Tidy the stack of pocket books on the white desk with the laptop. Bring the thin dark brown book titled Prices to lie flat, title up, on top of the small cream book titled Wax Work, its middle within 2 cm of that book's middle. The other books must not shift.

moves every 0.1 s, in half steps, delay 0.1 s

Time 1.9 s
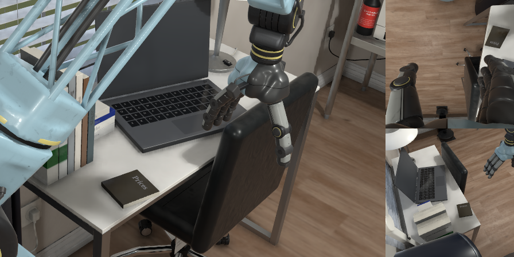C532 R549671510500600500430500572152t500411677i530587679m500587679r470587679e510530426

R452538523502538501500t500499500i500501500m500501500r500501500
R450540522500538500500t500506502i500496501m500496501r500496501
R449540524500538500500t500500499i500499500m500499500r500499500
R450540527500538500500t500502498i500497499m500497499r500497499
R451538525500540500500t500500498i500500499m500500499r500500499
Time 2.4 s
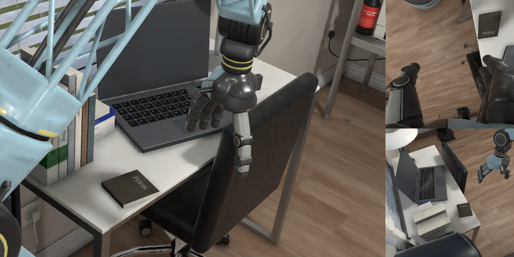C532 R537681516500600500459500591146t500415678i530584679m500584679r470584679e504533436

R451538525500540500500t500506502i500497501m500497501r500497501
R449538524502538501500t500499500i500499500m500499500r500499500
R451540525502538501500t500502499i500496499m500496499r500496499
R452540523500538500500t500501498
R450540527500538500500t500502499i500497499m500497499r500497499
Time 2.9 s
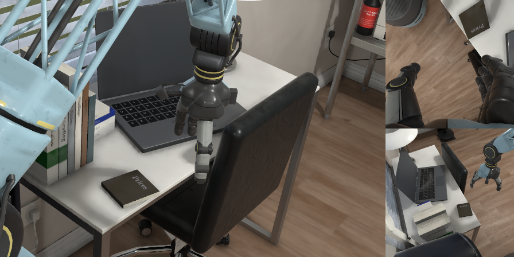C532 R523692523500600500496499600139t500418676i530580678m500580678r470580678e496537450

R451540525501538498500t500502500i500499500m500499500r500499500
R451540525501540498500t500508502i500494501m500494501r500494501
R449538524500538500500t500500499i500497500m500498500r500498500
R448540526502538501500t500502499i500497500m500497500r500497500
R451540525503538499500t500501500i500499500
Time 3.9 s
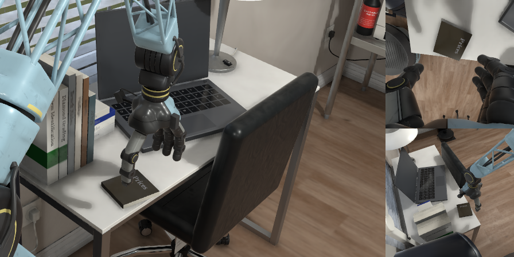C532 R498713536501600501562499578123t500425676i530571678m500572678r470572678e475550472

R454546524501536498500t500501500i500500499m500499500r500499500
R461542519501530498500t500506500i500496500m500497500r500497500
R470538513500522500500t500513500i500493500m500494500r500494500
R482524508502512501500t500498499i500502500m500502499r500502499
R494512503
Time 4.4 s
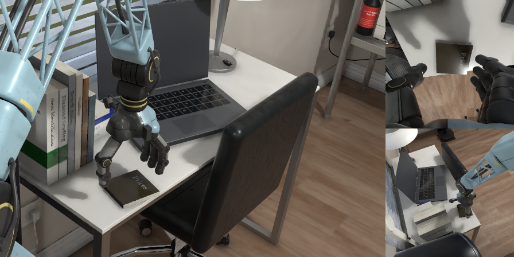C532 R489723541501600500579499562108t500435677i530566678m500566679r470566679e467557480

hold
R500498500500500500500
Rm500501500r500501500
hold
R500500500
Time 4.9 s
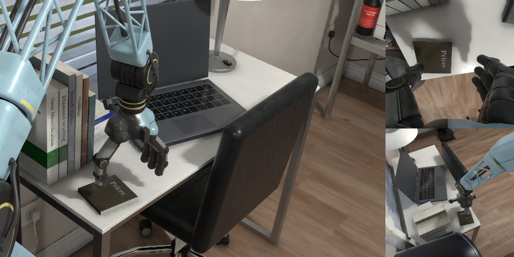C532 R489723541501600501579499561120t500428676i530570678m500571678r470571678e467557480

R489506487
R474514469500498500500
R457528466500496500500
R448540477500496500500
R460544489500496500500
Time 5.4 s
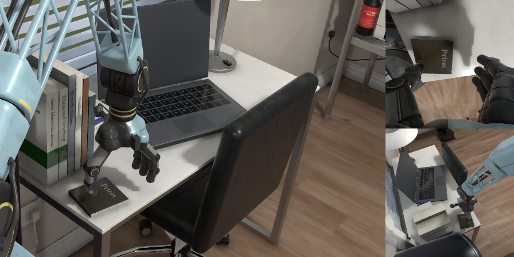C532 R483727536501600501578499563120t500428676i530571678m500571678r470571678e465557481

R481540496
R498524499
R501518498t500499500
hold
R499514497
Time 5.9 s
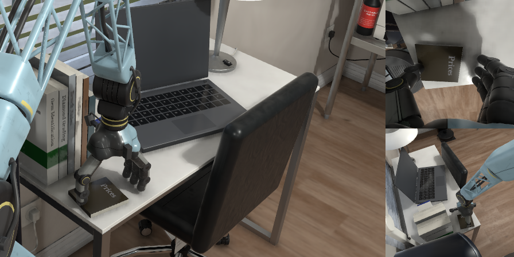C532 R479732536499600499577501564121t500427675i530571678m500571678r470571678e465561483

hold
R499498497
R499480497t500499501
R493466489
R484458479
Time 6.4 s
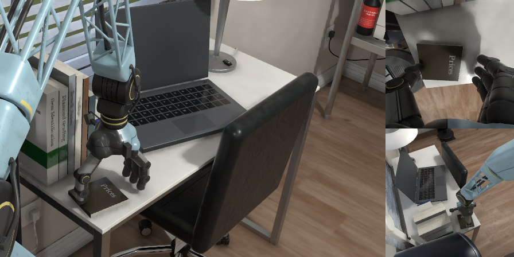C532 R479729535500600500577500564122t500426676i530571678m500571678r470571678e463558481

R477470475
R477486480501498498500t500501500
R485498487
hold
hold
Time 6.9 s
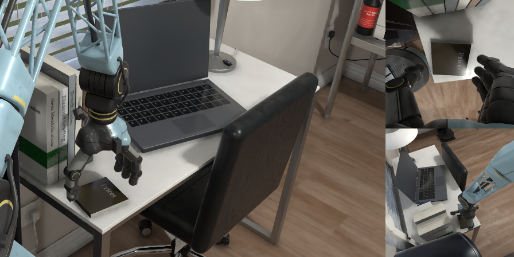C532 R474725531501600502577498564121t500427676i530571678m500571678r470571678e459553479

hold
R502522501
R502540501500502500500
R502548501
R501536503
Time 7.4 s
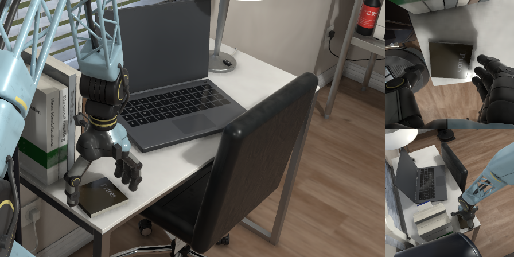C532 R475730531501600501577498564121t500427676i530571678m500571678r470571678e459556481

R500518500500500500500
hold
hold
hold
R500502500t500501500i500498500m500498500r500498500
R500504500t500505500i500495500m500494500r500494500
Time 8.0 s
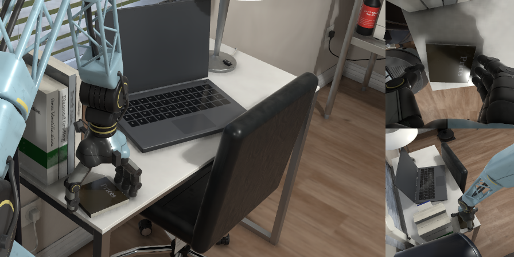C532 R475734531501600501577498564121t500427676i530571678m500571678r470571678e460560483

Rt500508500i500492500m500491500r500491500
Rt500511500i500489500m500494500r500494500
Ri500495500m500494500r500494500
Ri500495500m500495500r500495500
Rt500505501i500495501m500494501r500494501
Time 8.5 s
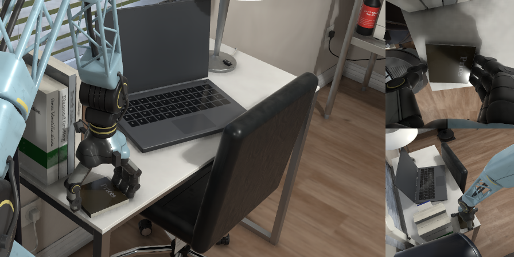C532 R475734531502600501577498564104t500435676i530562678m500562678r470563678e460560483

Rt500516501i500489501m500489501r500489501
Rt500526499i500485500m500485500r500485500
R502502501
R510492506500504500500t500528497i500484499m500484499r500484499
R524478514500510500500t500524499i500486500m500486500r500486500
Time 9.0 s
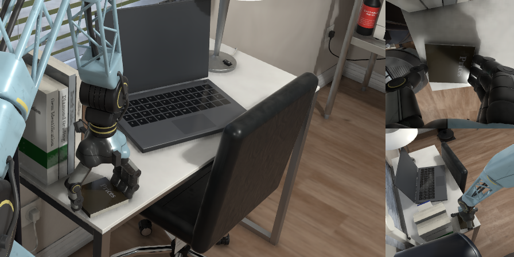C532 R475734532502600501578498563099t500436676i530559678m500559678r470559678e460560483

R545464530499518502500t500519499i500489500m500489500r500489500
R557458545499526502500t500514500i500492500m500492500r500492500
R564456558499534502500t500510500i500494500m500494500r500494500
R560458564500538500500t500507500i500496500m500496500r500496500
R553460568500538500500t500505500r500497500
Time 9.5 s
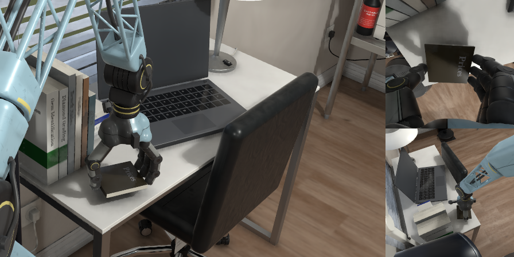C532 R489723543501600500591499542101t500435676i530559678m500559678r470559678e463559482

R543464566500538500500t500504500i500497500m500497500
R534466568500538500500t500504500
R526466568500536500500
R514470568500536500500
R505472567500538500500
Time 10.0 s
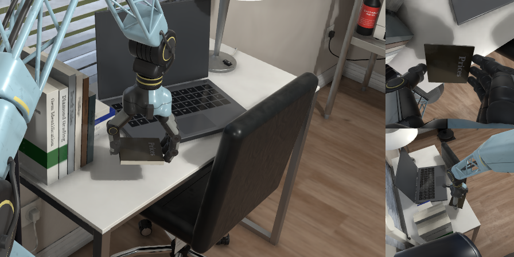C532 R497715560500600499599500510102t500434676i530559678m500559678r470559678e461565486

R491474568500538500500t500505501
R484476567501536498500
R471478566503536499500t500506501
R464480562502534501500
R462484554500530500500t500507500
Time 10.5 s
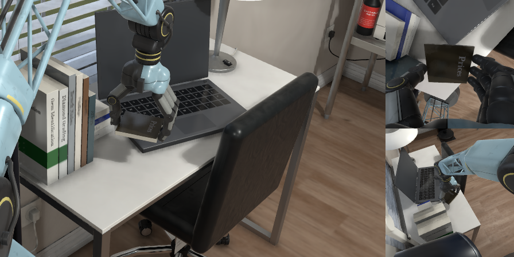C532 R492709577500600500597500477102t500434676i530559678m500559678r470559678e454573491

R465490540500522500500
R478494522501512498500
R493496508
hold
R500498500502500501500
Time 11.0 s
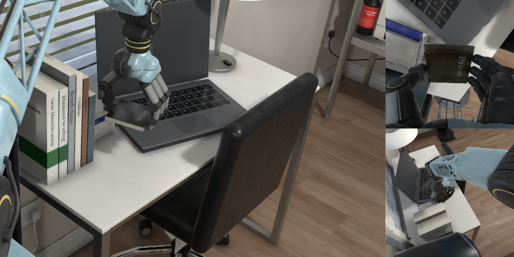C532 R487707583501600499594499467101t500434676i530559678m500559678r470559678e450576493

R497498501t500505501
R485496510
R467496525500504500500
R446494538500512500500t500507500
R430494545500518500500
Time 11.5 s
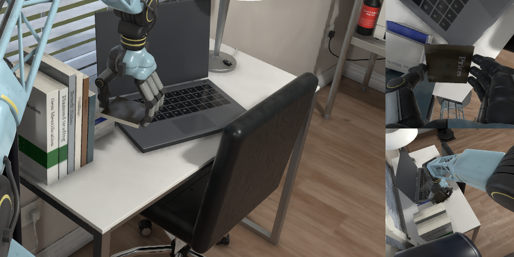C532 R483707586500600500594500465102t500434676i530559678m500559678r470559678e448577493

R418494545500524500500t500508500i500496500m500496500
R413500542500528500500t500507500
R410504536500530500500
R415510527500528500500t500506501i500497500m500497500
R432518518500520500500
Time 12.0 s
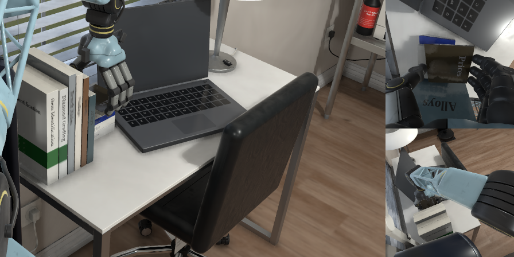C532 R462707597500600499583500444101t500434676i530559678m500559678r470559678e437586496

R454526508502514501500t500505501
R480528502
R493524500t500507500
R500514500500500500500t500508500
hold
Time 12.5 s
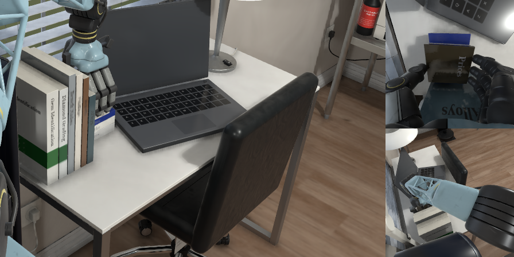C532 R453713599500600500578500437101t500434676i530559678m500559678r470559678e432592498

Ri500496500m500496500
R501504498t500506501
Rt500505500i500497500m500497500r500497500
Rt500502500i500499500m500499500r500499500
R500502500t500501500i500501500m500501500r500501500
Rt500499500
Ri500501500m500501500r500501500
Rt500499500i500501500m500501500r500501500
Rt500497500i500503500m500503500r500503500
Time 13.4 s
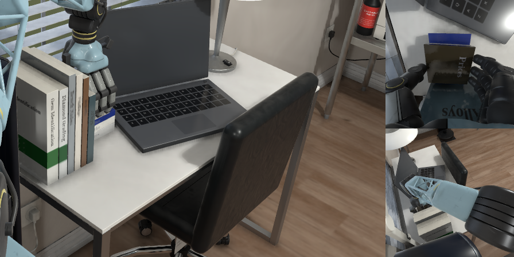C532 R453713599500600500578500437104t500433676i530560678m500560678r470560678e432592498

Rt500495500i500506500m500506500r500506500
Rt500497500
Rt500500501
Rt500502500
hold
R500496500
R502480501t500497500i500503500m500503500r500503500
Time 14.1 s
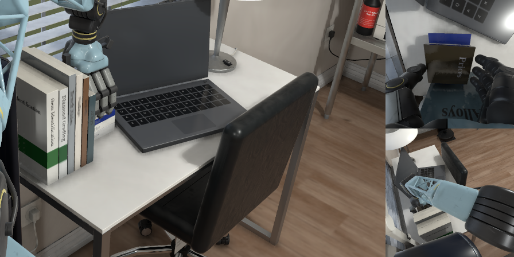C532 R453713599500600500578500437111t500432676i530566678m500566678r470566678e432592498

R506458501t500499500i500501500m500501500r500501500
R519436495t500496500i500504500m500504500r500504500
R538428483t500499500i500501500m500501500r500501500
R560434468t500496500i500504500m500504500r500504500
R577448454t500499500i500501500m500501500r500501500
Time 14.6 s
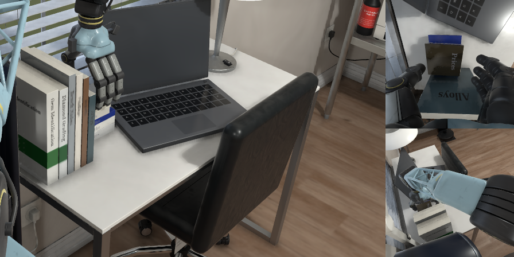C532 R460699596500600500578500437117t500429676i530569678m500569678r470569678e434581494

R588464447t500496500i500504500m500504500r500504500
R590470444t500499500i500501500m500501500r500501500
R589474443t500496500i500504500m500504500r500504500
R582476446t500499500i500501500m500501500r500501500
R569480457t500496500i500504500m500504500r500504500
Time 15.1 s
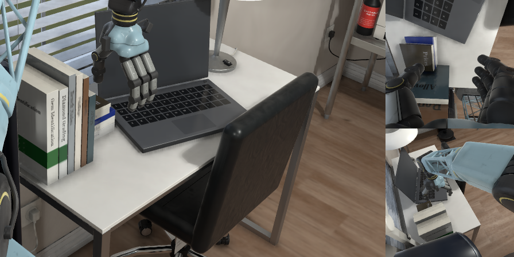C532 R480691583500600500578501437124t500425676i530573678m500573678r470573678e442568489

R550484469t500494500i500506500m500506500r500506500
R527492481t500491500i500509500m500509500r500509500
Rt500492500i500507500m500507500r500507500
hold
Rt500498500
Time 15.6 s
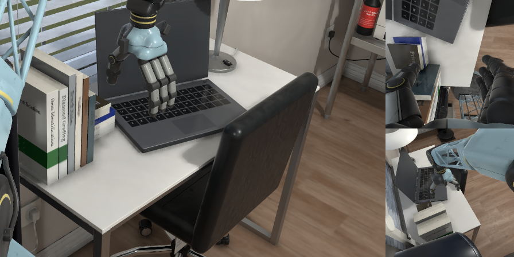C532 R489689578500600500578500437143t500416676i530582678m500582678r470582678e447563486

hold
hold
hold
hold
hold
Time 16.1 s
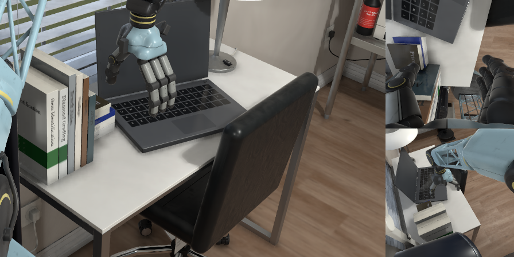C532 R489689578500600500578500437145t500415676i530583678m500583678r470583678e447563486

hold
hold
hold
hold
hold
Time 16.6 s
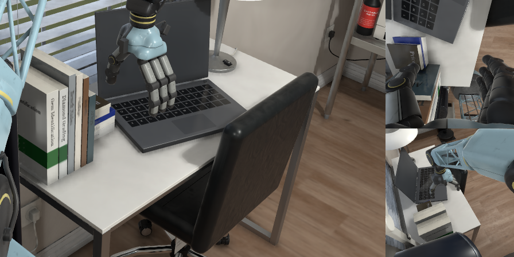C532 R489689578500600500578500437145t500415676i530583678m500583678r470583678e447563486

done
